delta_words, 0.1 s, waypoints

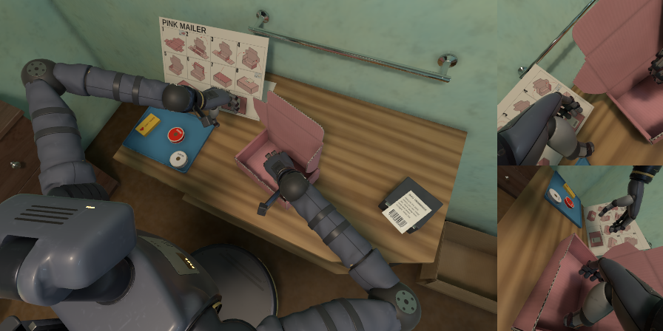R -3 856 362, 21 96 20, -59 -4 80, 80, tips 15 -1 125, 21 94 126, 4 94 125, -13 95 122, -28 96 107. L -171 781 545, 3 100 3, -75 4 -66, 60, tips 15 -9 125, 21 -84 126, 4 -84 125, -13 -85 122, -28 -87 109. Base. Camera 945, -11 90 42, 99 12 0

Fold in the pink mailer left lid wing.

R right 3 down 23 away 5 ccw 3 tipright 1t500500500i500500500m500500500r500500500l500500500 L right 11 down 1 away 21 tipnear 2 ccw 3 tipleft 1 close 1t500500500i500499500r500500500l500499500
